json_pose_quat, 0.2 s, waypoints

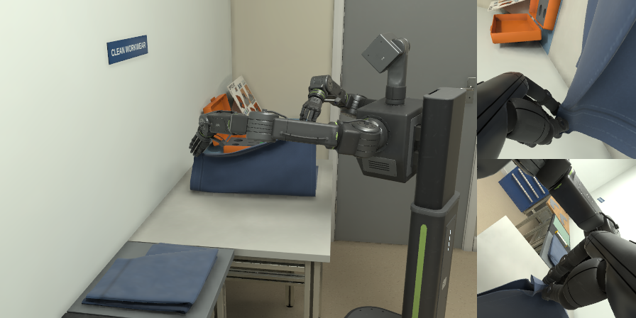R 337 61 257, 10 38 -92, -42 86 31, 0, tips 12 31 105, 18 41 105, 4 41 105, -11 38 103, -23 40 92. L 721 250 140, 49 24 -84, -44 90 0, 0, tips 15 -40 103, 18 -49 106, 3 -38 105, -11 -38 103, -24 -40 92. Base. Camera -508 1612 706, 57 -76 -31, -80 -60 -2
{"right": {"position": [0.337, 0.061, 0.257], "rotation": [0.090, -0.200, 0.959, 0.180], "gripper": 0.000, "thumb": [0.012, 0.031, 0.105], "index": [0.018, 0.041, 0.105], "middle": [0.004, 0.041, 0.105], "ring": [-0.011, 0.038, 0.103], "little": [-0.023, 0.040, 0.092]}, "left": {"position": [0.721, 0.250, 0.140], "rotation": [0.277, -0.216, 0.934, 0.065], "gripper": 0.000, "thumb": [0.015, -0.040, 0.103], "index": [0.018, -0.049, 0.106], "middle": [0.003, -0.038, 0.105], "ring": [-0.011, -0.038, 0.103], "little": [-0.024, -0.040, 0.092]}, "base": [0.000, 0.000, 0.000]}

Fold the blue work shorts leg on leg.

{"right": {"position": [0.336, 0.062, 0.257], "rotation": [0.090, -0.201, 0.959, 0.179], "thumb": [0.018, 0.070, 0.082], "index": [0.015, 0.020, 0.093], "middle": [0.004, 0.031, 0.099], "ring": [-0.010, 0.038, 0.103]}, "left": {"position": [0.721, 0.251, 0.141], "thumb": [0.018, -0.070, 0.083], "index": [0.016, -0.028, 0.095], "middle": [0.005, -0.028, 0.099], "ring": [-0.010, -0.038, 0.103], "little": [-0.023, -0.041, 0.092]}, "base": [0.023, -0.047, 0.002]}
